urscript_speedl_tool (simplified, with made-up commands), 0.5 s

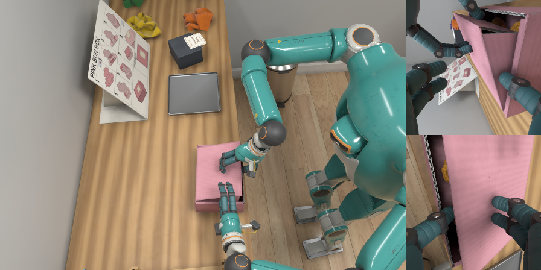R 43 1015 522, -44 90 2, -90 -44 2, 43, tips 0 -30 146, 12 30 147, -12 30 147. L 8 992 420, -13 27 95, -11 95 -28, 64, tips 0 41 145, 12 -40 146, -12 -40 147. Base. Camera 1115, -5 84 54, 100 5 0

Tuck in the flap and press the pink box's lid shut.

right: speedl(in_tool([0.000, -0.013, -0.005, 0.26, 0.00, 0.00]), a=5)
right: rq_move(153)
right: set_thumb([0.000, -0.014, 0.001])
right: set_index([0.000, 0.013, 0.001])
right: set_middle([0.000, 0.013, 0.001])
left: speedl(in_tool([-0.010, -0.026, -0.042, -0.04, -0.02, -0.06]), a=5)
left: rq_move(60)
left: set_thumb([0.000, -0.011, 0.003])
left: set_index([0.000, 0.000, 0.000])
left: set_middle([0.000, 0.000, 0.000])
set_base([0.000, 0.000, 0.000])
